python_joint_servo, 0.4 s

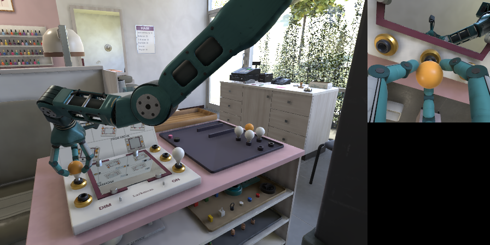R joints -47 41 55 -36 -73 -120, 509 363 94, 4 0 -100, -99 16 -4, 40, tips 0 -28 152, 25 15 152, -24 14 152. Torso joints 790. Base. Camera -177 359 427, 82 -48 -30, -51 -86 -2
arm.servo_j([-0.819, 0.715, 0.962, -0.620, -1.271, -2.103])
arm.gripper.move(0.040)
arm.move_thumb(0.000, -0.028, 0.152)
arm.move_index(0.025, 0.015, 0.152)
arm.move_middle(-0.024, 0.014, 0.152)
torso.move(0.790)
base.move(0.000, 0.000, 0.000)

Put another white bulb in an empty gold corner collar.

arm.servo_j([-0.818, 0.711, 1.082, -0.607, -1.371, -2.162])
arm.gripper.move(0.065)
arm.move_thumb(0.000, -0.043, 0.152)
arm.move_index(0.037, 0.022, 0.152)
arm.move_middle(-0.037, 0.021, 0.152)
